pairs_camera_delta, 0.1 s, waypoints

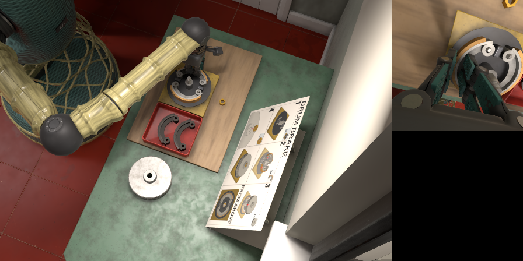R -4 -208 1859, -1 34 94, -35 88 -32, 15. Camera 1766, 1 -34 -94

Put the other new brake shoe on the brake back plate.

position x=+0 y=+1 z=+4 rotation rx=+0.0 ry=+0.0 rz=+0.1 grip=-15
